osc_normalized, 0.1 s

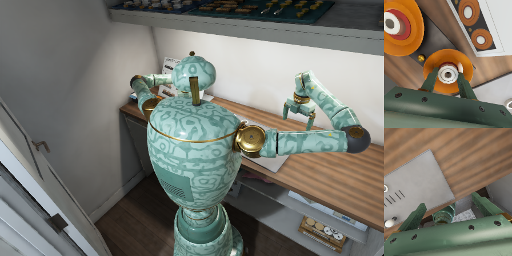R 370 -335 1087, -2 0 -100, -39 -92 1, 110. L 488 363 913, -1 0 -100, 61 -79 0, 45. Base. Camera -541 -443 1772, 62 48 -63, 54 -84 -10

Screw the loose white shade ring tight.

[0.000, 0.000, 0.000, 0.000, 0.000, 0.000, -1.00, 0.000, 0.000, 0.000, 0.001, 0.000, -0.019, 0.30, 0.000, 0.000, 0.000]
